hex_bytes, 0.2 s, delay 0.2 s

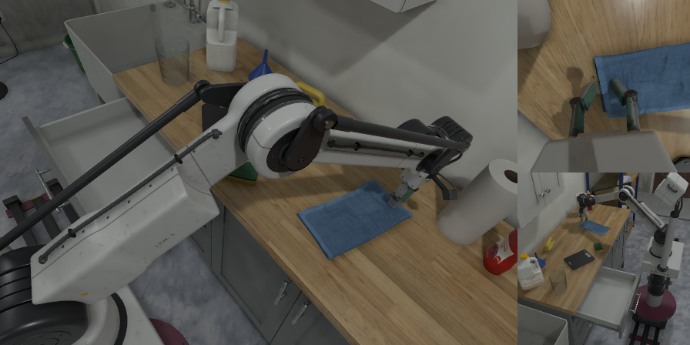R 486 695 531, 0 100 0, -85 -1 -53, 33. Base. Camera 1633, 9 76 65, 99 -11 0

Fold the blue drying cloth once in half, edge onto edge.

8027FE806800800800BDF800800800
